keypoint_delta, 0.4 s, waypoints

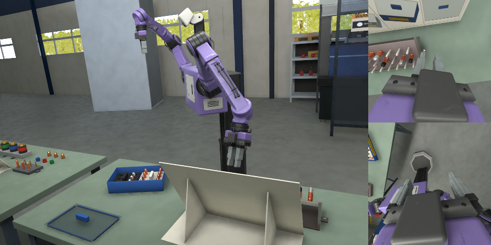R -254 37 1840, 0 100 0, -21 0 98, 94. L 152 465 1008, -24 93 -30, -70 5 72, 23. Base. Camera 1478, -2 27 96, 100 8 0

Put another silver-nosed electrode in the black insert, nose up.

R500500500499500500499500500 L596525499496487460502491482
